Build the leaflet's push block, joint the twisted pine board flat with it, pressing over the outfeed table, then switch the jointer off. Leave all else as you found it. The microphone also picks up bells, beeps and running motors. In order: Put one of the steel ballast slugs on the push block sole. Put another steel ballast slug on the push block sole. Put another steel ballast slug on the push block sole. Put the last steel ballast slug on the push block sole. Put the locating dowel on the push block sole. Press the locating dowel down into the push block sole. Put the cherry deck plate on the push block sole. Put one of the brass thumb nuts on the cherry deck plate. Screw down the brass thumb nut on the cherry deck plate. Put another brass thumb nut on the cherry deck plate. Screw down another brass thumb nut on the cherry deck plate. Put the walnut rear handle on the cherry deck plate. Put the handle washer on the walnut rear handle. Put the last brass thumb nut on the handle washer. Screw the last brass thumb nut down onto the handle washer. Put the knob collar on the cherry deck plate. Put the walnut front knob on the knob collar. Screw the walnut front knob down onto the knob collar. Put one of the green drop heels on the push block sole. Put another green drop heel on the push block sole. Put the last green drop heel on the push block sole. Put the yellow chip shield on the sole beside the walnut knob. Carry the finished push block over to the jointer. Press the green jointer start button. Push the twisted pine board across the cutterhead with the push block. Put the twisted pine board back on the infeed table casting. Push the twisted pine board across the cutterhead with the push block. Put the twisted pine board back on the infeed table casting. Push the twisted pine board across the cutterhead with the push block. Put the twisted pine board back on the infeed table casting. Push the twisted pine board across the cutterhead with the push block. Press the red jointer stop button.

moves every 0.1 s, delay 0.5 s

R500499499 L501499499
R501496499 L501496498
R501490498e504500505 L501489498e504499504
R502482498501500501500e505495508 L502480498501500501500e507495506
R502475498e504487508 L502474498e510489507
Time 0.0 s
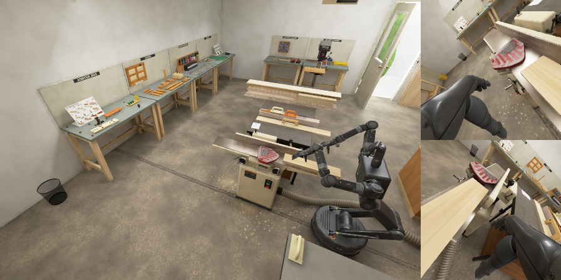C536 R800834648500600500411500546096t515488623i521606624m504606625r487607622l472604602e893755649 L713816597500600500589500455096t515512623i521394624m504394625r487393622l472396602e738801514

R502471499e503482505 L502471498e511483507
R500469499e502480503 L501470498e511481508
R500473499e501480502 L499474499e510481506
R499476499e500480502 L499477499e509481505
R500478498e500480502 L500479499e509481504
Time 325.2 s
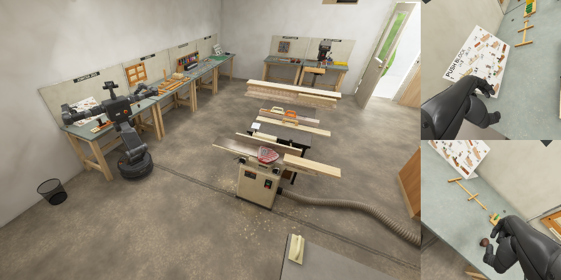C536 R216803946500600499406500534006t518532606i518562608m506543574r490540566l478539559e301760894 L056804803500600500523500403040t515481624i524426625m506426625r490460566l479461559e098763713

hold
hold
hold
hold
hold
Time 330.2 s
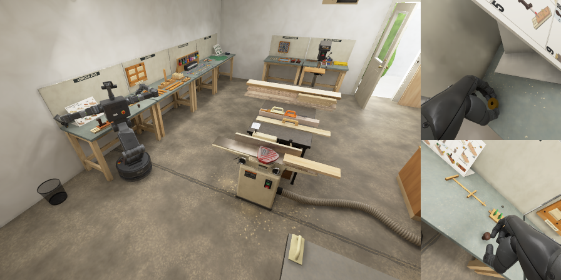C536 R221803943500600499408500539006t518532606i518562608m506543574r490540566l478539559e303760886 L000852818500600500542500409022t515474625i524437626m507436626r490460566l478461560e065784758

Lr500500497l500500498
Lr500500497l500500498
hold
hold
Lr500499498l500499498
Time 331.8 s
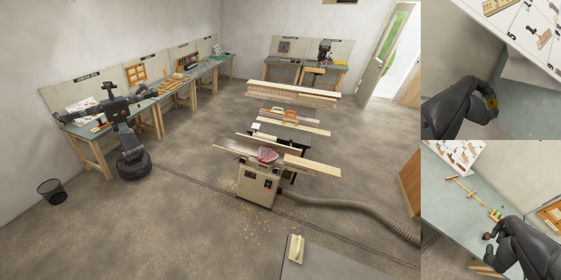C536 R221803943500600499408500539006t518532606i518562608m506543574r490540566l478539559e303760886 L000840818500600499543500410019t515471624i524438625m506436625r490459556l478459551e065780755

L518462509500498500500
L533478516
L546491521500498500500
L553499524500498499500
L554500525500497499500
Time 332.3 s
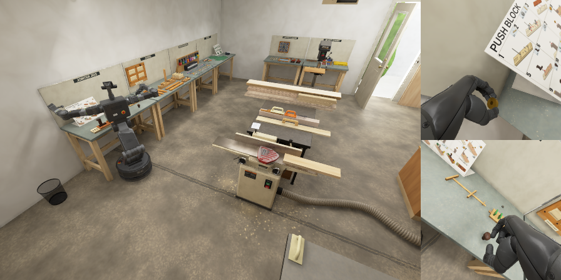C536 R221803943500600499408500539006t518532606i518562608m506543574r490540566l478539559e303760886 L000810818500600500544500410019t515471624i524438625m506436625r490457556l478459551e065771752

L554499526
L554500525500498500500
L554500525500498499500
L552500524500497499500
L551499524
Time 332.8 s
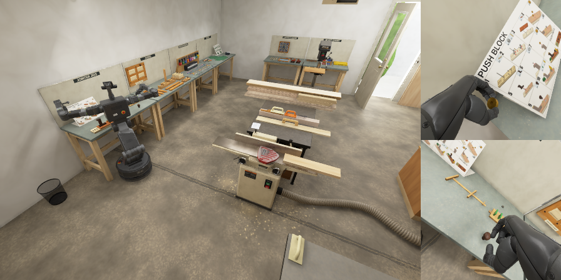C536 R221803943500600499408500539006t518532606i518562608m506543574r490540566l478539559e303760886 L014802827500600499547500412019t515471624i524438625m506436625r490457556l478459551e068769745

L553499525500498499500e493496513
L553499525500498499500e492496519
L553500525500497500500
L553501525
L552500524500498499500
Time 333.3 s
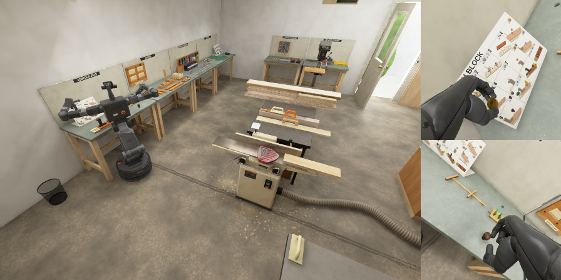C536 R221803943500600499408500539006t518532606i518562608m506543574r490540566l478539559e303760886 L041803838499600499551500414019t515471624i524438625m506436625r490457556l478459551e069769742

L551500524500498499500
L552500524500497499500
L553502525500497500500e491496554
L553504525500497500500
L553506524
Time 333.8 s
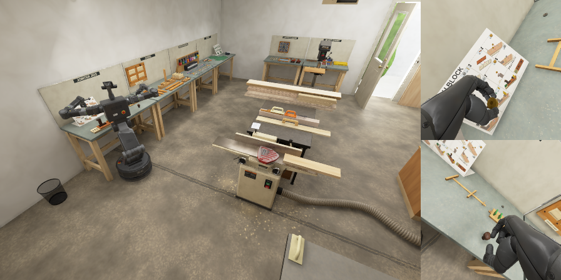C536 R221803943500600499408500539006t518532606i518562608m506543574r490540566l478539559e303760886 L068803851499600499554500416019t515471624i524438625m506436625r490457556l478459551e065768752

L553507524500498499500
L551507523500498499500
L549506522500497499500e516499566
L541505518e517498554
L531503513500499500500e515492539
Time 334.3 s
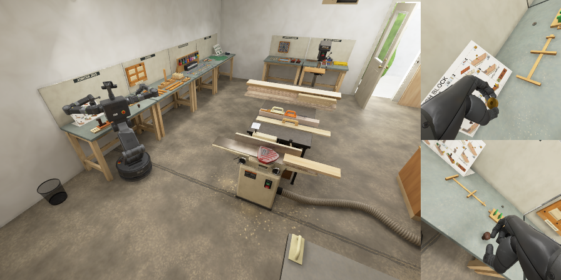C536 R221803943500600499408500540006t518532606i518562608m506543574r490540566l478539559e303760886 L095804862499600500558500419019t515471624i524438625m506436625r490457556l478459551e061767777

L517501507e511490522
hold
hold
L498500499
hold
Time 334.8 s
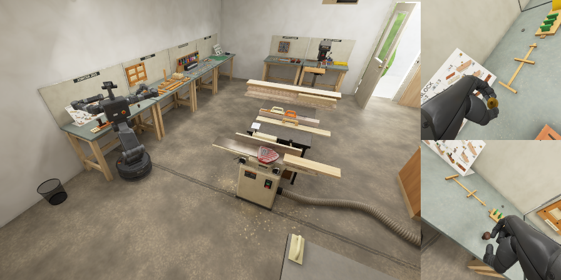C536 R221803944500600499408500540006t518532606i518562608m506543574r490540566l478539559e303760886 L119807873500600499561499421019t515471624i524438625m506436625r490457556l478459551e067767809

L501497498
L504492494t500486496m501507498e503491503
L509484488e503477502
L514476481e505461500
L515473479e508454498
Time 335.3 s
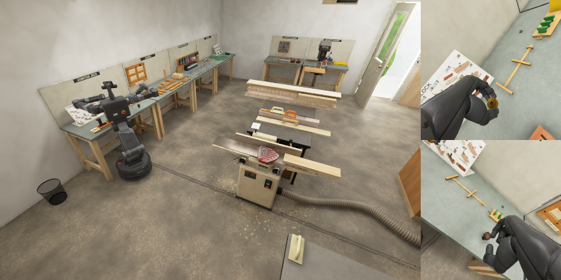C536 R221803943500600499408500539006t518532606i518562608m506543574r490540566l478539559e303760886 L122808874500600499561500421019t515471624i524438625m506436625r490457556l478459551e069765814

L512479483e508461497
L507487490e507474498
Lt503486496m499508497e504487499
L499499499
hold
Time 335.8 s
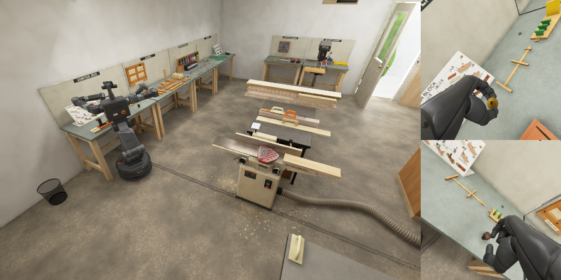C536 R221803943500600499408500540006t518532606i518562608m506543574r490540566l478539559e303760886 L127801869500600500561500421019t514471624i524438625m507435625r490457556l478459551e070757814

L498499500500499500500
hold
hold
B499500501
B496501508
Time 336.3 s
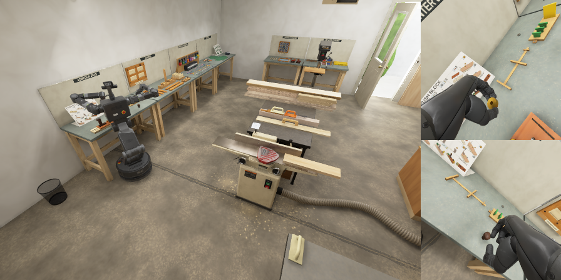C536 R221803943500600499408500540006t518532606i518562608m506543574r490540566l478539559e303760886 L129796865500600500561500421019t514471624i524438625m507436625r490457556l478459551e072745813

B488503522
B479505539
B472507553
B467508563
B464508568
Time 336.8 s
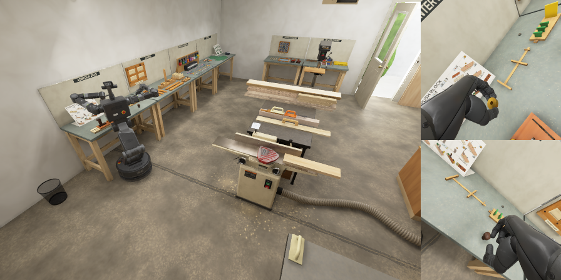C536 R221803943500600499408500539006t518532606i518562608m506543574r490540566l478539559e303760886 L129796865500600499562500422019t515471624i524438625m507436625r490457556l478459551e072745813

B463508570
B463508569
B467507562
B473506551
L499500500t503486496 B480505538
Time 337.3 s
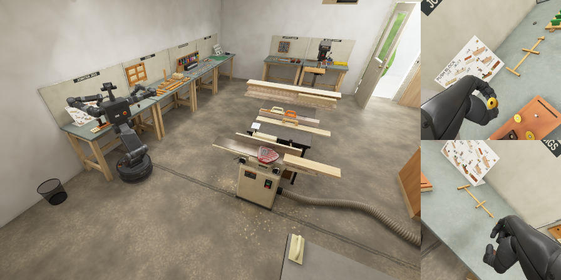C536 R203803934500600499403500522006t518532606i518562608m506543574r490540566l478539559e295760891 L126796841500600500575500434019t515471624i524438625m507436625r490457556l478459551e079745784

B488503522
hold
hold
hold
hold
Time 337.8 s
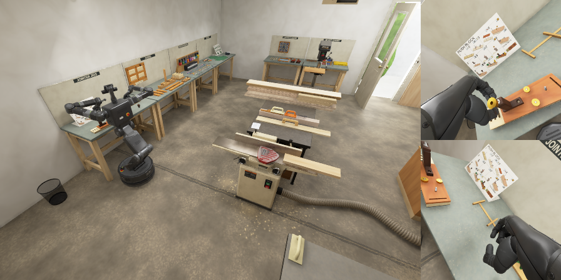C536 R184803918500600499400500500006t518532606i518562608m506543574r490540566l478539559e282760898 L130796810500600500588500452019t515471624i524438625m507436625r490457556l478459551e097745743

hold
L495503498
L488509499
L478517499
L473522500
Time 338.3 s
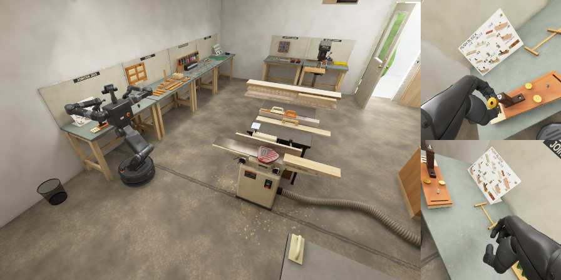C536 R181803917500600499400500497006t518532606i518562608m506543574r490540566l478539559e279760899 L130797808500600499589499454019t516471624i524438625m507436625r490457556l478459551e101745736

L475520500501500500500
L482514499
L491506499
L497502499
hold
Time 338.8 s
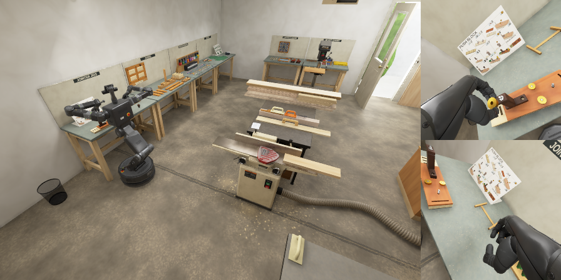C536 R182803917500600499400500497006t518532606i518562608m506543574r490540566l478539559e280760899 L125801808500600499589500454019t516471624i524438625m507436625r490457556l478459551e100748734

hold
hold
hold
hold
L499499499
